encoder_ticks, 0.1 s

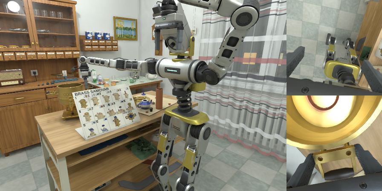R joints 85 76 -70 49 79 -100 -10, 385 -656 238, 0 0 -100, -31 -95 0, 76. L joints 158 33 -112 94 146 -107 58, 307 147 528, 0 0 -100, 0 -100 0, 110. Torso joints 467. Base. Camera 841 661 524, -59 -76 -27, -79 62 -1
3012,2908,1251,2604,2949,910,1936,76,3849,2428,774,3114,3711,835,2703,110,467,0,0,2048

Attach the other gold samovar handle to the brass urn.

3004,2909,1251,2605,2953,916,1937,66,3849,2428,774,3115,3711,835,2703,110,467,0,0,2048
